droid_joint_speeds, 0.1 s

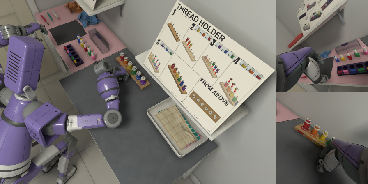R joints 121 54 -59 110 -128 99 -114, 624 -262 16, 4 -1 -100, 92 -38 4, 27, tips 15 26 125, 21 68 126, 4 67 126, -13 68 122. L joints 155 67 -63 128 73 -97 59, 519 245 202, 34 3 -94, -94 -8 -34, 40, tips 15 -19 124, 21 -74 126, 4 -74 125, -13 -74 122. Torso joints 130. Base. Camera -9 -814 1081, 47 31 -83, 55 -84 0

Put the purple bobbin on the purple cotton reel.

[0.00, 0.00, 0.00, 0.00, 0.00, 0.00, 0.00, 0.81, 0.001, 0.064, 0.000, 0.000, -0.060, 0.000, 0.000, -0.051, 0.000, 0.000, -0.051, 0.000, 0.00, 0.00, 0.00, 0.00, 0.00, 0.00, 0.00, 0.59, 0.000, 0.000, 0.000, 0.000, 0.000, 0.000, 0.000, 0.000, 0.000, 0.000, 0.000, 0.000, 0.000, 0.000, 0.000, 0.00]
